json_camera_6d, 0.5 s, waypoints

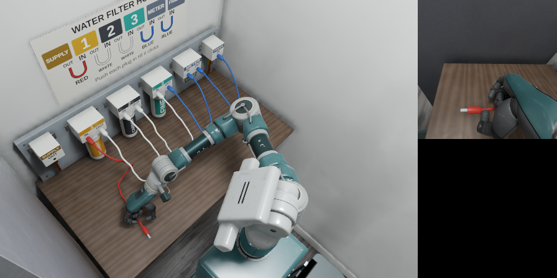R -232 288 1106, 3 84 54, -96 18 -23, 14, tips 17 26 106, 17 67 107, 7 43 74, -10 40 66, -22 39 59. Base. Camera 1916, 9 -55 -83
{"arm": {"position": [-0.232, 0.288, 1.106], "rotation": [0.294, 0.511, -0.808, -0.955, 0.182, -0.232], "gripper": 0.014, "thumb": [0.017, 0.026, 0.106], "index": [0.017, 0.067, 0.107], "middle": [0.007, 0.043, 0.074], "ring": [-0.010, 0.040, 0.066], "little": [-0.022, 0.039, 0.059]}, "base": [0.000, 0.000, 0.000]}

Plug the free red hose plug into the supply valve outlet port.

{"arm": {"position": [-0.228, 0.317, 1.117], "rotation": [0.294, 0.511, -0.808, -0.955, 0.183, -0.232], "gripper": 0.014, "thumb": [0.017, 0.026, 0.106], "index": [0.018, 0.067, 0.107], "middle": [0.007, 0.043, 0.074], "ring": [-0.010, 0.040, 0.066], "little": [-0.021, 0.039, 0.060]}, "base": [0.000, 0.000, 0.000]}
